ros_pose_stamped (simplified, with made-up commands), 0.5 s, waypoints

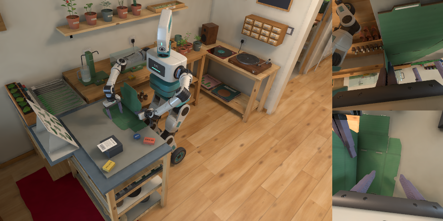R 554 -10 71, -14 0 -99, 99 -1 -14, 90. L 394 48 47, -1 -88 -47, 100 -2 1, 3. Base. Camera 1265 1284 1307, -54 -55 -63, -74 67 5
right_pose: {position: {x: 0.5539, y: -0.0097, z: 0.0710}, orientation: {x: -0.709, y: -0.702, z: 0.049, w: 0.050}}
right_gripper: {position: 0.0900}
left_pose: {position: {x: 0.3941, y: 0.0483, z: 0.0473}, orientation: {x: 0.614, y: 0.600, z: -0.362, w: 0.363}}
left_gripper: {position: 0.0025}
base: {forward: 0.0000, left: 0.0000, turn_left: 0.000}

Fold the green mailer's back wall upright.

right_pose: {position: {x: 0.5552, y: -0.0094, z: 0.0564}, orientation: {x: -0.712, y: -0.699, z: 0.049, w: 0.050}}
left_pose: {position: {x: 0.3942, y: 0.0486, z: 0.0507}, orientation: {x: 0.606, y: 0.595, z: -0.376, w: 0.371}}
left_gripper: {position: 0.0000}
